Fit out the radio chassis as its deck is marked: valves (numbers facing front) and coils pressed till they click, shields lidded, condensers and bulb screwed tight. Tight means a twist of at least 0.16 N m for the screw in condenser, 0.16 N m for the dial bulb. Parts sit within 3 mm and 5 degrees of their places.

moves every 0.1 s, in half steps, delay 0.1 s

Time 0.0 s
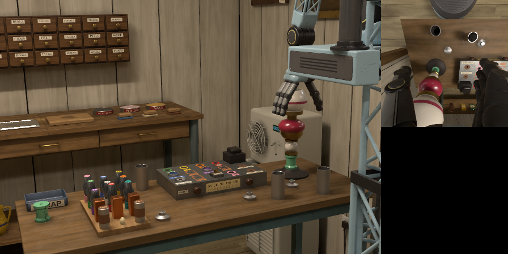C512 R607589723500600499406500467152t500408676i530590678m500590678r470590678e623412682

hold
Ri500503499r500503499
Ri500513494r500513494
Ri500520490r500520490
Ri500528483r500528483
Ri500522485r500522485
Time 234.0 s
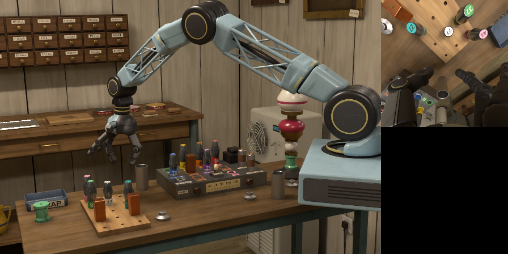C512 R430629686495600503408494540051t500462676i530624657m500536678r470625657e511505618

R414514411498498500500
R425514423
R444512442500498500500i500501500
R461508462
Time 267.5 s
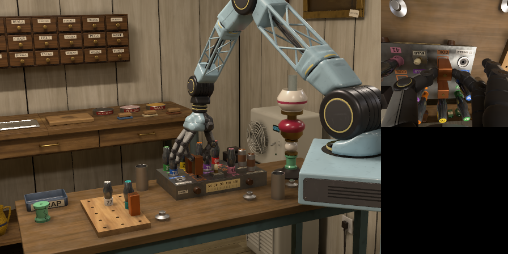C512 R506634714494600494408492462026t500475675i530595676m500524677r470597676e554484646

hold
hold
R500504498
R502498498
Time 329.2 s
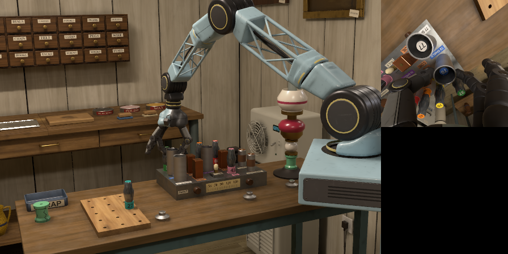C512 R481630724495600499405496530042t500466675i530595676m500532677r470608670e535497643

R500514498
R500518498
R500520500
hold
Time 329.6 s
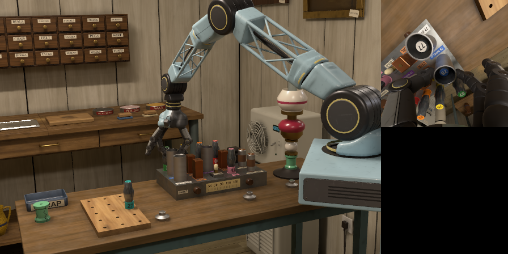C512 R481632724495600499405496530042t500467674i530595676m500532677r470608670e535498643

hold
hold
R500504500t500532488m500449475
R500500500t500511497m500480495
R500500500t500499500m500499500
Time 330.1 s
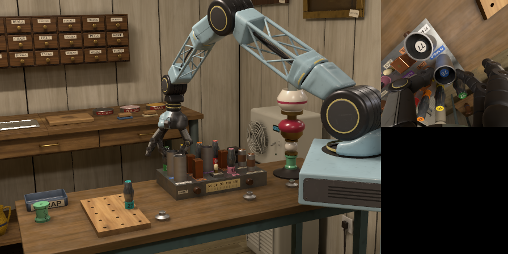C512 R481632724495600499405496530042t500467674i530595676m500532677r470608670e535498643

Rm500501500
hold
Rt500500499
Rt500498500m500501500
Rt500493501i500510495m500506500r500505496
Rt500491501i500517491m500507500r500509493
Rt500493501i500523486r500510493
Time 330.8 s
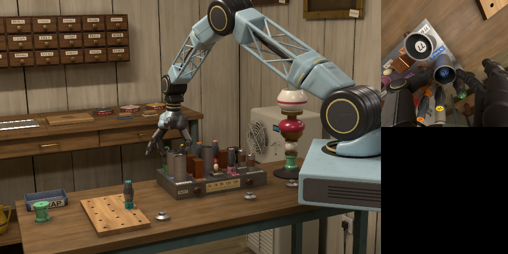C512 R481632724495600499405496530054t500461675i530600674m500538678r470610669e535498643

R500496500t500501501i500521484m500498500r500513489
R500484500t500504500m500495500
R502466498500502500500
R501442486500506500500t500501500m500499500e504464472
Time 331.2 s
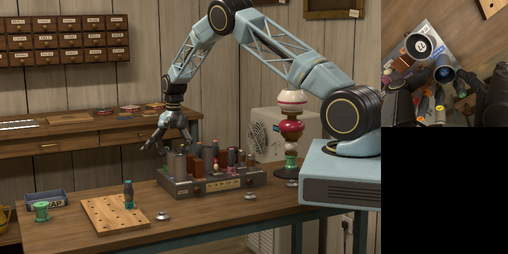C512 R481630724495600499405496530055t500459676i530620661m500538678r470623658e536496642

R498428470500512500500t500511498i500503497m500484496r500498502e505450456
R492444440500522500500t500501500i500505495m500499500r500501500e498446440
R492474414500532500500t500503500m500496500
R489506393500540500500t500498501i500505496m500506502
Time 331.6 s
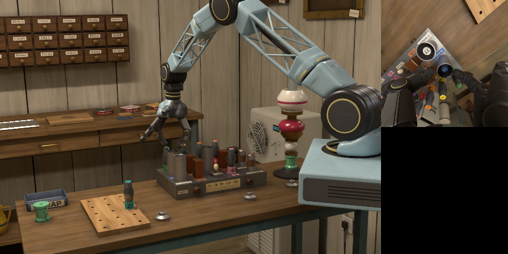C512 R480619716495600500409495541043t500464675i530619662m500530677r470624657e535486632

R490522386502544500500
R490542384500544498500i500505496
R491554388500542498500i500504496
R489564391500540498500i500502498m500501500
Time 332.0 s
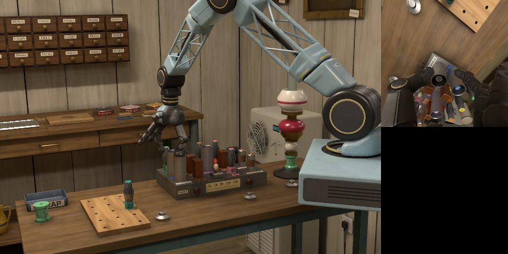C512 R479625694495600502426495567048t500463676i530623659m500534678r470625657e530481617

R489562391500540500500
R491562388500542500500e457510431
R491562390500542500500e455514429
R491562390500540500500
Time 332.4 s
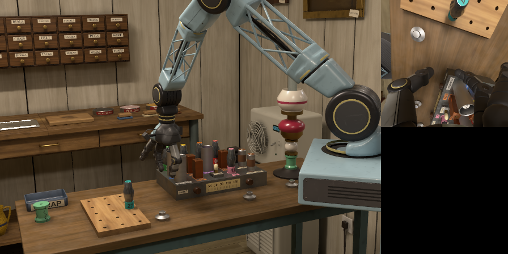C512 R477637672496600504449495586049t500463676i530624657m500535678r470625657e522482603

R491558396500540498500
R492552408500536498500
R491544422500528500500
R495530448500520500500
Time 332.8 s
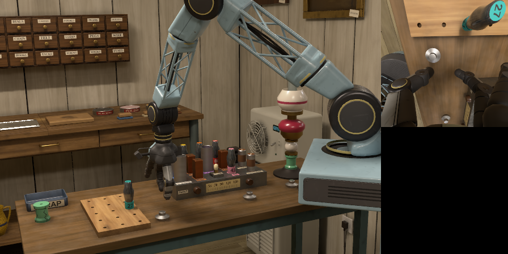C512 R475649651499600505473495596049t500463676i530624657m500535678r470625657e515486591

R500516470500512500500
R499508486
R500504494
hold
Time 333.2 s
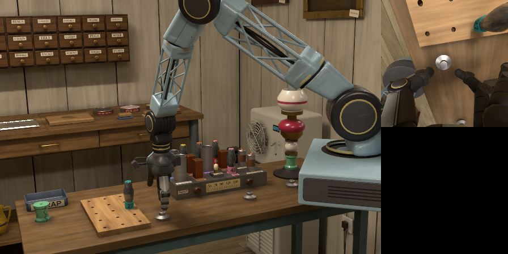C512 R475652646499600506481494598049t500463676i530624657m500535678r470625657e513488588

hold
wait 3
R498514502t500503500m500497500
R494528502t500505500m500495500
R494538502
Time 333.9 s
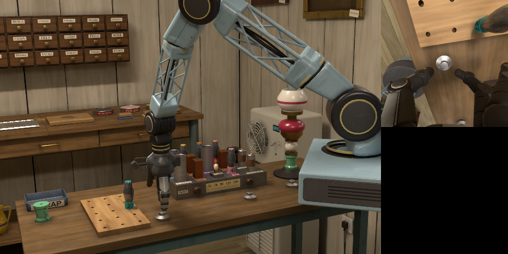C512 R474654646499600506480494598047t500464676i530624657m500534678r470625657e512490589

R496534500t500504500m500495500
R500526500t500504500m500495500
R500518500t500504500m500495500
R500510500t500504500m500495500
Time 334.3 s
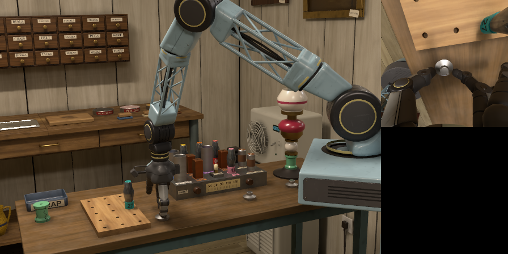C512 R474660646499600505480494598036t500469676i530624657m500528678r470625657e509493591

Rt500504500m500495500
Rt500504500m500495500
Rt500504500m500495500
Rt500504500m500495500
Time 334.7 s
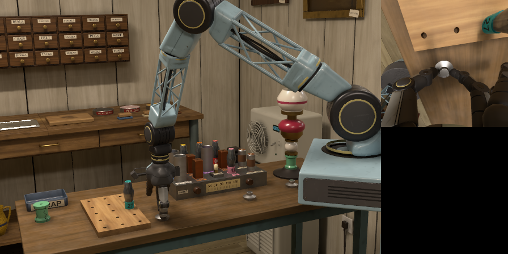C512 R474661646499600505480494598025t500473676i530624657m500522678r470625657e509494592

Rt500504500m500495500
Rt500504500m500495500
Rt500502500m500496499
Rt500507497i500495504m500488495r500497503
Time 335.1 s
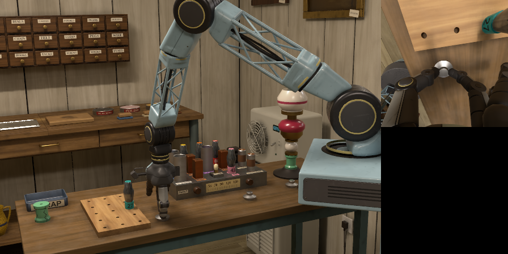C512 R474661646499600505480494598019t500476676i530624657m500518679r470625657e509494591

R500498500t500512495i500493506m500481491r500493506
R500490500t500513495i500493506m500479491r500492507
R500480500t500514495i500492506m500479491r500492506
R500472500i500492506r500492506
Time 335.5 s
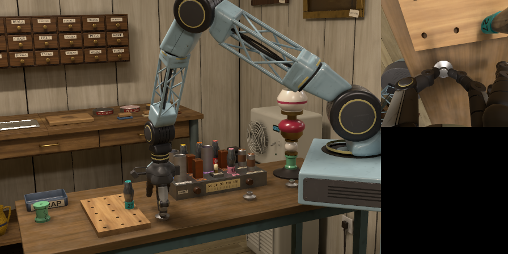C512 R474659646499600505480494598017t500477675i530617664m500517677r470617664e510492591

R500470500i500492506r500492506
R500478500i500492505r500492505
Ri500492505r500493505
Ri500493504r500496502
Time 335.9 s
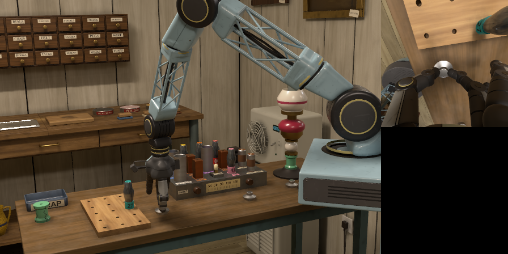C512 R474655646499600506480494598017t500477675i530607670m500517677r470607670e512490589

Ri500492504r500496502
Rr500500499
R502492504500502500500i500494503
R503480512500506500500i500495502
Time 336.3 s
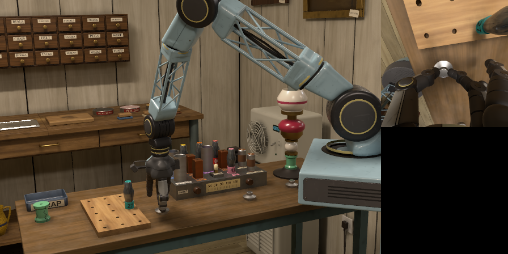C512 R474655646499600506481494598017t500477675i530599674m500517677r470601675e512489589

R506456526498512500500
R511430541498518500500
R514408557500524500500e527464486
R516396565500528500500e529464484
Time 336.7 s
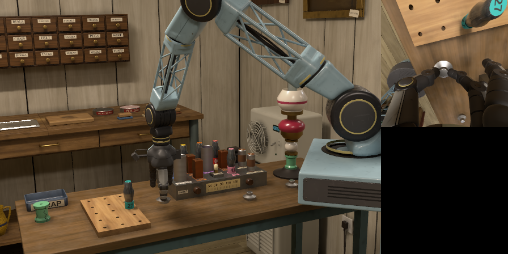C512 R476642654499600505493495600017t500477675i530595676m500517677r470601674e516484588

R517402575500534500500
R522416591500540500500
R525430601500544498500
R525436605500544498500
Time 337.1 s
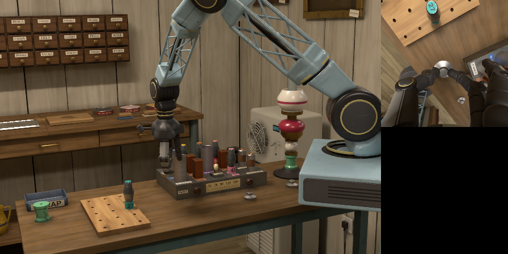C512 R480624671500600505519495598017t500477675i530595676m500517677r470601674e520480589

R525438603500544500500
R527438604500546500500
R527444602500544500500
R522456597500542500500
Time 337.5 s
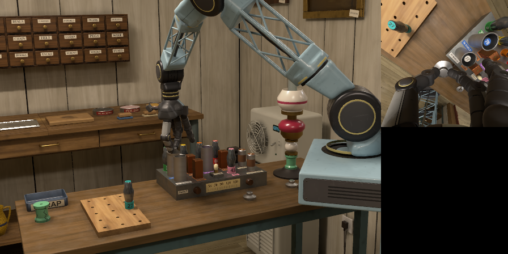C512 R484612692502600504549496587017t500477675i530595676m500517677r470601674e520482597

R520482585500536500500e485534545
R517518569500530500500e479544543
R511540545500520500500
R506540524502512502500
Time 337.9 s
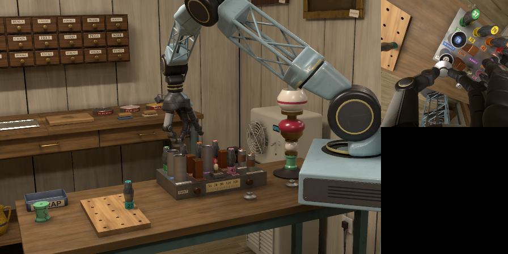C512 R488613706503600503567496574017t500477675i530595676m500517677r470601674e517490607

R503524508502504502500
R500510500
hold
hold
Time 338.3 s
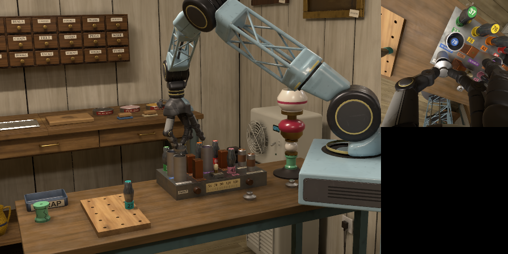C512 R488616707502600503568496573017t500477675i530595676m500517677r470601674e516492608

hold
R500500500
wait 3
R500512500500500498500
R500522498
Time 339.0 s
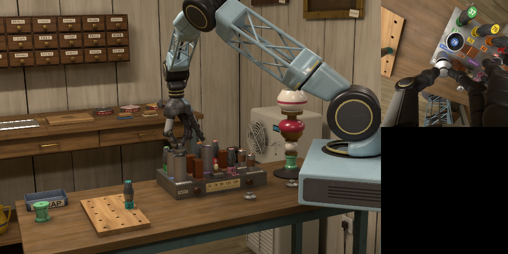C512 R488616707502600503568496573017t500477675i530595676m500517677r470601674e516492608

R498526498500500498500
R500518500
R500516500
R500516500
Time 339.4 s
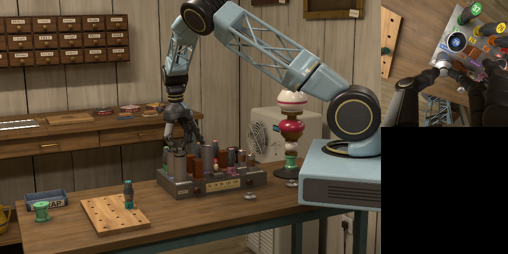C512 R488621707504600503568495573017t500477675i530595676m500517677r470601674e514495609

R500516500
R500514500
R500514500
hold
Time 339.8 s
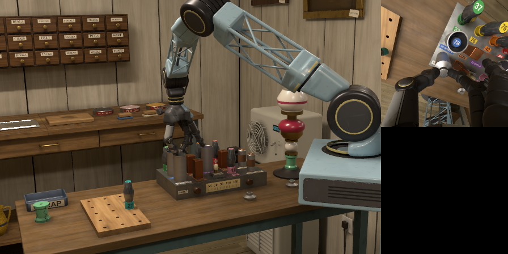C512 R488623707503600503568495573017t500477675i530595676m500517677r470601674e514495609

hold
R500504500t500510496m500485494r500505497
R500500500t500504499m500495498r500502499
Rt500499500m500501500r500500501
Rr500499500
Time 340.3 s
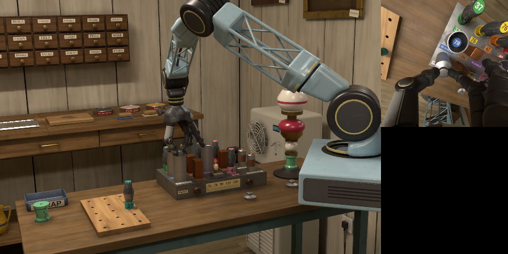C512 R488623707504600503568495573018t500477675i530595676m500518678r470602674e514495609

Rt500499500
Rt500499500m500500499
Rt500496500i500505497m500504500r500505497
Rt500493500i500513493m500508500r500511493
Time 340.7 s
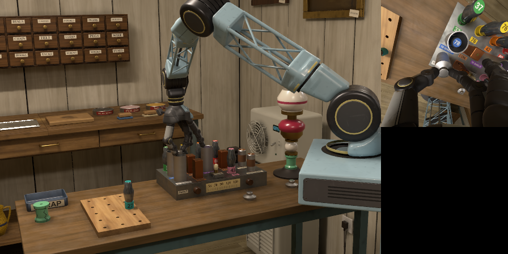C512 R488623707504600503568495573021t500475675i530595676m500519677r470601674e514495609

Ri500517491r500515490
R500498500t500499500i500520488m500503500r500515489
R506490498t500497500i500516489m500504500r500513490
R516476495500502500500t500495500i500511491m500506500r500509493
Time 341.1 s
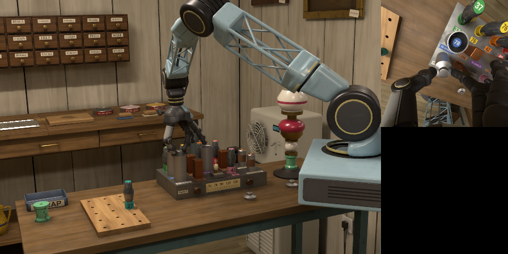C512 R488623707504600503568495573033t500470675i530615665m500526678r470617664e514495609

R539470489500506500500t500492500i500506494m500509500r500505495
R567472484500510500500t500494500i500504497r500502498
R593498476500516500500t500497500r500502498e523464482
R610524473500518500500r500503497e519472491
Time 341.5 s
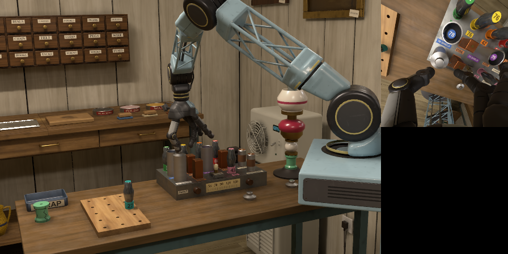C512 R498618705504600504571495570048t500463676i530624657m500534678r470621660e519487606

R620546468500518498500r500505496
R622552470500520498500
R620560468500520500500
R612572471500518500500r500501499
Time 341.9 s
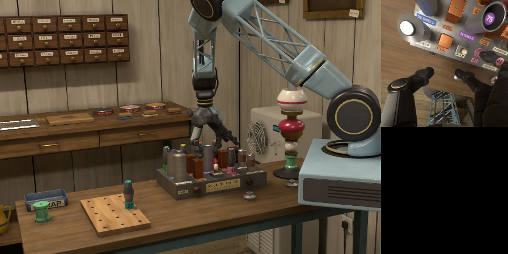C512 R522627699504600503581495559049t500463676i530624657m500535678r470624657e523483609

R606580473500516498500
R602584473498516498500e512520555
R591576476500514500500e514520557
R579564481500512500500e518518555
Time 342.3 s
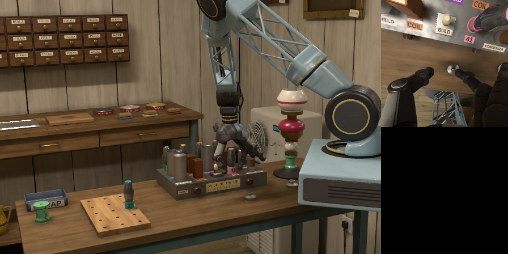C512 R543643693504600502587495549049t500463676i530624657m500535678r470625657e527486620

R557546486500510500500
R537530490
R518514495
R506506498
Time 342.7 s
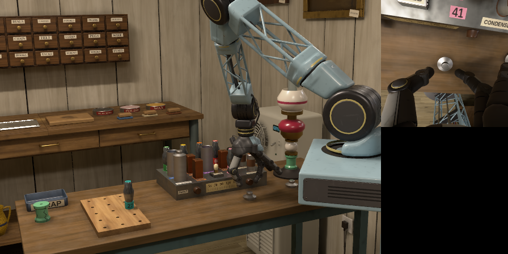C512 R554652691504600502589495544049t500463676i530624657m500535678r470625657e530488627

hold
hold
R500498500500502500500
hold
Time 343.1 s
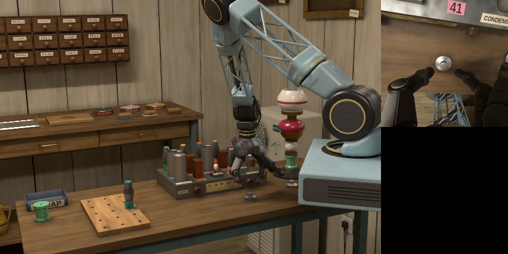C512 R554652691504600502590495544049t500463676i530624657m500535678r470625657e530488627

hold
R498514502
R498528504t500504500m500497500
R498536504m500496500
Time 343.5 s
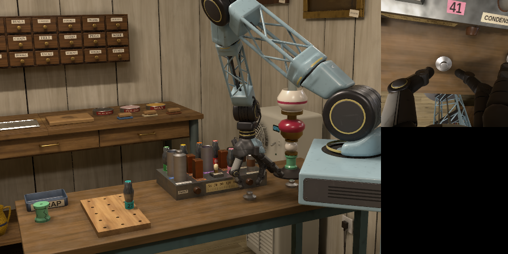C512 R554655691504600502590495544048t500463676i530624657m500535678r470625657e530490629

R500532502t500504500m500496500
R500524498t500504500m500496500
R500518500t500504500m500496500
R500510500t500504500m500496500
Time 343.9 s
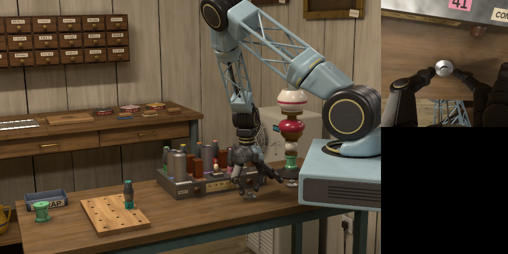C512 R554660691504600502590495544038t500468676i530624657m500530678r470625657e529493632

Rt500504500m500496500
Rt500504500m500496500
Rt500504500m500496500
Rt500504500m500496500
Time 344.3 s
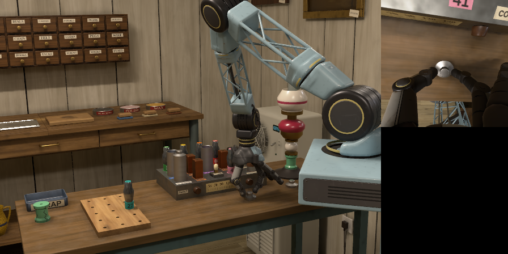C512 R554661691504600502590495544029t500473675i530624657m500525678r470625657e529493632

Rt500504500m500496500
Rt500504500m500496500
Rt500504500m500496500
Rt500504500m500496500
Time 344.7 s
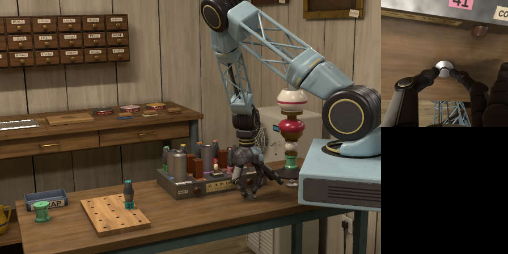C512 R554661691504600502590495544020t500477676i530624657m500521678r470625657e529493632

Rt500499500m500501500
R500492500t500504499i500499501m500493498r500497502
R500482500t500509496i500495504m500485494r500493506
R500470500t500514495i500492507m500479492r500493506
R502468500i500492506r500492506
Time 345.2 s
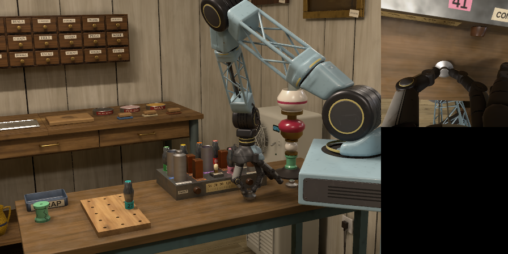C512 R554658691504600502590495544017t500478675i530621660m500519677r470621660e530491631

R500478500t500513495i500492506m500480492r500492506
Ri500492506r500492506
Ri500492505r500492505
Ri500492505r500492505
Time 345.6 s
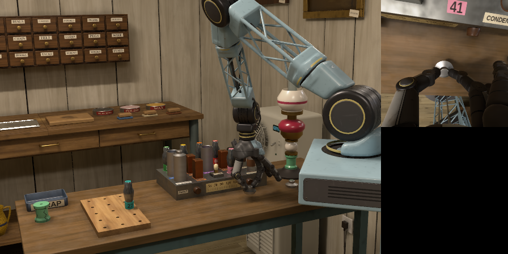C512 R554655691504600502590495544016t500479675i530612667m500518677r470611667e530490629

Ri500493505r500492505
R498494502i500492505r500492505
R495482508i500495503r500492504
R485460519i500501499r500495502
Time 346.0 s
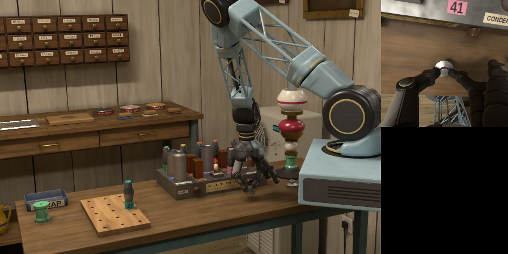C512 R554654692504600502590495544016t500479675i530603673m500518677r470602673e530489628

R476438532i500501499r500497501
R465418544500502498500i500499500r500496501
R457404553e481488453
R450402561500502498500i500496502r500498501
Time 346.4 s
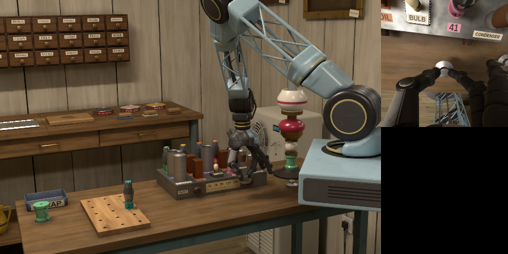C512 R548641699505600502590495543016t500479675i530601674m500518677r470595676e527486620

R444406568500502500500
R441416576498504500500i500496502
R437422580
R433430585500504500500
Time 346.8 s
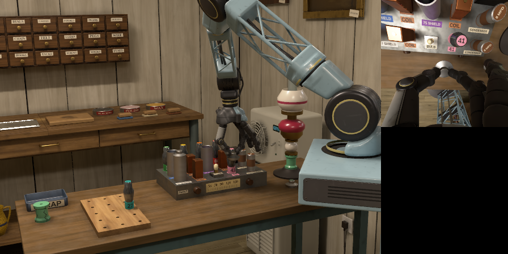C512 R537622712505600501591495541016t500479675i530598675m500518677r470595676e525486618

R432434587500504500500
R433446585500504500500
R435464580
R444494568500502500500e487554545
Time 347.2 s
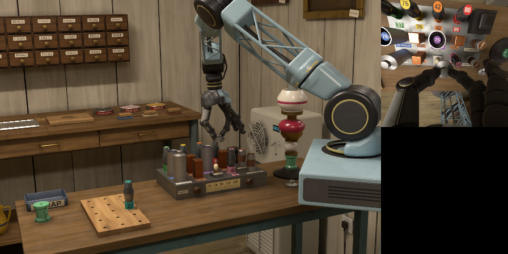C512 R523610729506600501592494539016t500479675i530597676m500518677r470595676e524494625

R458526555e485558543
R472542536500502502500
R485538519
R496524506
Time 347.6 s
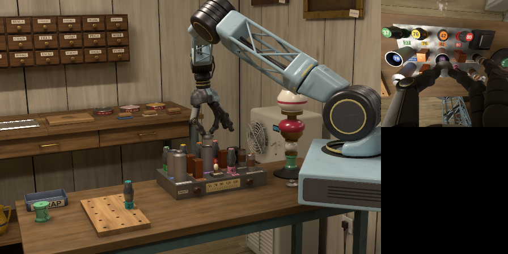C512 R515614739506600500592494538016t500479675i530597676m500518677r470595676e521503632

hold
hold
hold
hold
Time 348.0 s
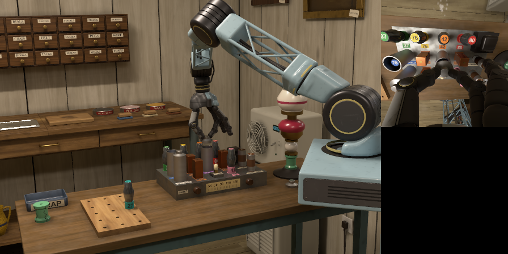C512 R515616739506600500592495538016t500479675i530597676m500518677r470595676e521504632

hold
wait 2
R498512498
R498522496500500498500
R498526496
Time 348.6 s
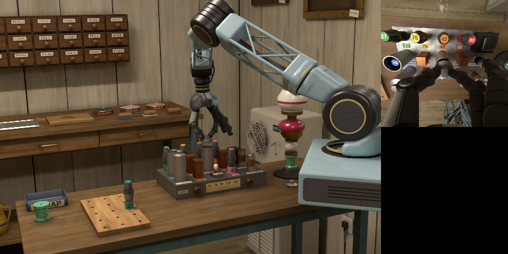C512 R514618739506600500592495538016t500479675i530597676m500518677r470595676e521505633

R498522500
R500518500
R502516500
R500514498
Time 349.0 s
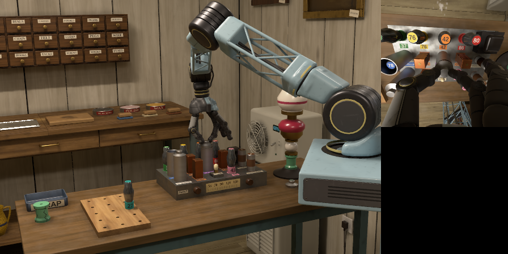C512 R514622739506600500592494538016t500479675i530597676m500518677r470595676e520507633

R500516498
hold
R500510500
hold
